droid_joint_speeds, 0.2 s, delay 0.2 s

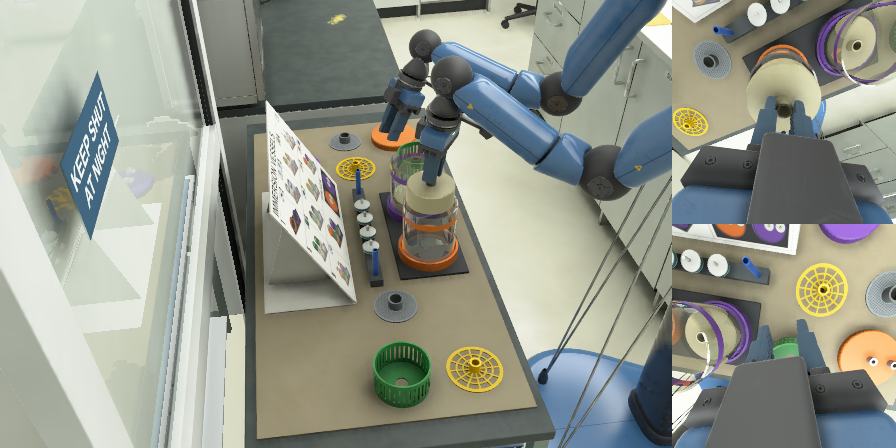R joints 28 17 93 17 -92 -44, 569 -399 149, 39 12 -91, 33 -94 2, 32. L joints -35 33 86 0 -112 1, 529 -103 230, 10 -7 -99, -57 -82 0, 20. Torso joints 832. Base. Camera 796 976 1026, -5 -77 -64, -99 10 -5

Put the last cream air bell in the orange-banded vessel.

[0.00, 0.00, 0.00, 0.00, 0.00, 0.00, 0.66, 0.00, -0.04, -0.04, 0.00, 0.08, 0.00, 1.00, 0.000, 0.000, 0.000, 0.00]
